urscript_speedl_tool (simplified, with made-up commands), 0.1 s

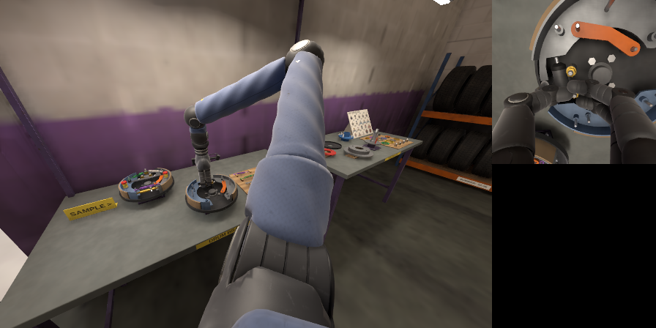R -212 483 722, -2 100 7, 31 7 -95, 0, tips 0 -12 160, 15 -1 156, -15 15 162. Base. Head -76 27. Camera 577, 0 46 89, 100 0 0

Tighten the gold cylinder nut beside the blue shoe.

speedl(in_tool([0.007, 0.011, -0.001, 0.00, 0.03, 0.44]), a=5)
rq_move(254)
set_thumb([0.000, 0.000, 0.000])
set_index([0.000, 0.000, 0.000])
set_middle([0.000, 0.000, 0.000])
set_base([0.000, 0.000, 0.00])
set_head([0.00, 0.00])
